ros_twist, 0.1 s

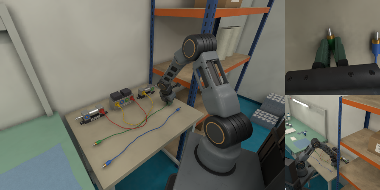R 360 -348 818, -15 -34 -93, -93 37 1, 13. Base. Camera 162 456 1383, 38 -76 -53, -89 -45 -1

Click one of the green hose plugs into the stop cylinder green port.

twist: {linear: {x: 0.002, y: 0.000, z: 0.039}, angular: {x: -0.02, y: 0.02, z: 0.12}}
gripper: {position: 0.000}
cmd_vel: {linear: {x: 0.000, y: 0.000}, angular: {z: 0.00}}
